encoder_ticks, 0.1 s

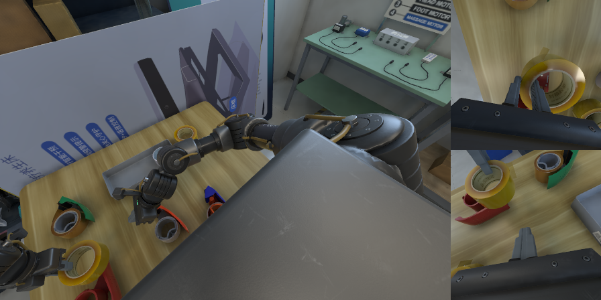R joints 48 19 -79 106 -43 -38 -109, 434 67 128, 24 62 -74, 93 -35 0, 0. L joints 86 39 -117 112 -63 -13 -41, 441 281 131, 0 0 -100, -36 -93 0, 21. Torso joints 812. Base. Camera 104 -49 757, 42 -39 -82, -69 -73 0
2589,2263,1153,3252,1554,1615,805,0,3031,2496,716,3320,1327,1897,1582,21,812,0,0,2048

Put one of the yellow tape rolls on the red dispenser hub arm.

2588,2266,1153,3253,1555,1616,803,0,3032,2495,717,3320,1326,1899,1584,15,812,1,0,2114
